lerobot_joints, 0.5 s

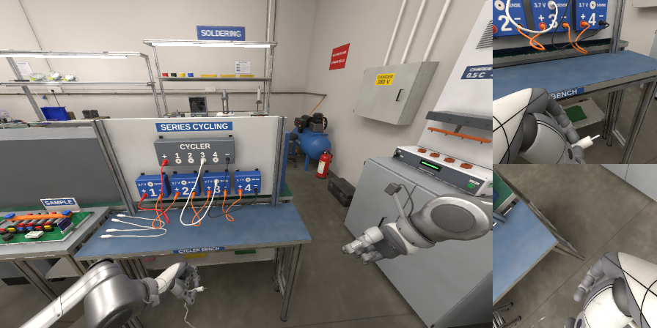R joints 77 112 -92 129 -69 42 -82, 416 -291 936, 6 85 -52, 40 -50 -77, 13, tips 16 30 122, 18 72 124, 7 47 80, -11 44 72. L joints 11 52 -23 131 -135 60 -121, 443 124 765, -3 -53 -85, -100 7 0, 0, tips 18 -40 122, 20 -60 123, 7 -48 71, -11 -46 63. Torso joints 609. Base. Camera 144 -8 1339, 90 -7 -44, -8 -100 0
{"right_j1.pos": 77.0, "right_j2.pos": 111.9, "right_j3.pos": -92.3, "right_j4.pos": 129.3, "right_j5.pos": -69.0, "right_j6.pos": 42.2, "right_j7.pos": -81.6, "right_grip.pos": 13, "right_thumb_x.pos": 16.3, "right_thumb_y.pos": 30.0, "right_thumb_z.pos": 122.1, "right_index_x.pos": 17.8, "right_index_y.pos": 72.1, "right_index_z.pos": 123.9, "right_middle_x.pos": 6.8, "right_middle_y.pos": 46.9, "right_middle_z.pos": 79.8, "right_ring_x.pos": -10.6, "right_ring_y.pos": 43.7, "right_ring_z.pos": 71.5, "left_j1.pos": 11.1, "left_j2.pos": 51.7, "left_j3.pos": -23.5, "left_j4.pos": 131.1, "left_j5.pos": -134.9, "left_j6.pos": 60.3, "left_j7.pos": -121.0, "left_grip.pos": 0, "left_thumb_x.pos": 17.9, "left_thumb_y.pos": -39.9, "left_thumb_z.pos": 122.5, "left_index_x.pos": 19.5, "left_index_y.pos": -60.5, "left_index_z.pos": 123.3, "left_middle_x.pos": 7.2, "left_middle_y.pos": -48.2, "left_middle_z.pos": 70.5, "left_ring_x.pos": -10.9, "left_ring_y.pos": -45.9, "left_ring_z.pos": 62.7, "t1.pos": 608.5, "forward.pos": 0.0, "left.pos": 0.0, "turn_left.pos": 0.0}

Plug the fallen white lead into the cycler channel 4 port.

{"right_j1.pos": 77.1, "right_j2.pos": 96.5, "right_j3.pos": -96.5, "right_j4.pos": 128.1, "right_j5.pos": -74.2, "right_j6.pos": 43.5, "right_j7.pos": -52.3, "right_grip.pos": 13, "right_thumb_x.pos": 16.6, "right_thumb_y.pos": 29.8, "right_thumb_z.pos": 122.1, "right_index_x.pos": 17.8, "right_index_y.pos": 72.1, "right_index_z.pos": 123.8, "right_middle_x.pos": 6.8, "right_middle_y.pos": 47.0, "right_middle_z.pos": 79.9, "right_ring_x.pos": -10.6, "right_ring_y.pos": 43.6, "right_ring_z.pos": 70.9, "left_j1.pos": 16.0, "left_j2.pos": 55.7, "left_j3.pos": -15.2, "left_j4.pos": 134.7, "left_j5.pos": -121.7, "left_j6.pos": 63.3, "left_j7.pos": -116.1, "left_grip.pos": 0, "left_thumb_x.pos": 18.9, "left_thumb_y.pos": -44.8, "left_thumb_z.pos": 120.5, "left_index_x.pos": 19.4, "left_index_y.pos": -56.0, "left_index_z.pos": 121.0, "left_middle_x.pos": 7.2, "left_middle_y.pos": -47.2, "left_middle_z.pos": 72.7, "left_ring_x.pos": -10.9, "left_ring_y.pos": -45.3, "left_ring_z.pos": 64.9, "t1.pos": 609.7, "forward.pos": 0.1, "left.pos": 0.0, "turn_left.pos": 0.0}
